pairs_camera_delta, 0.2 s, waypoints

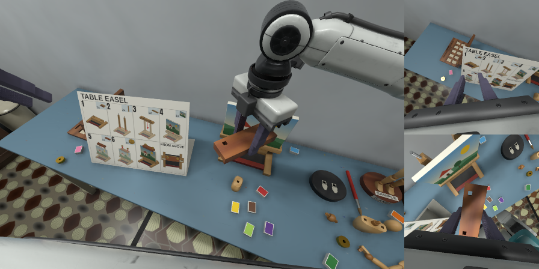R 116 18 421, 0 63 78, 45 69 -56, 57. L -416 -89 390, 5 18 98, 98 -22 0, 40. Base. Camera 608, 0 -63 -78

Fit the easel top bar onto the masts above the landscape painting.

R: position x=+19 y=-34 z=-5 rotation rx=+0.0 ry=+5.7 rz=+7.0 grip=-10 | L: position x=+0 y=+0 z=+0
